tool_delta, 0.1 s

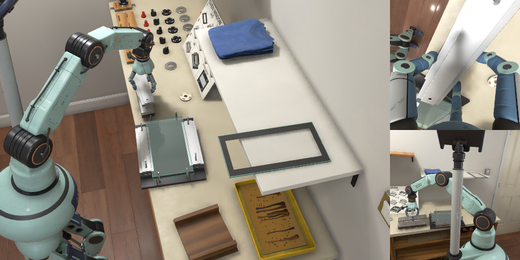R -266 1388 1572, -6 100 -1, 96 6 28, 71, tips 0 -41 149, 37 26 148, -36 26 148. Base. Camera 1491, -2 73 68, 100 3 0

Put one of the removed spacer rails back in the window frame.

R474497480501498475485t500521495i496489499m504489499
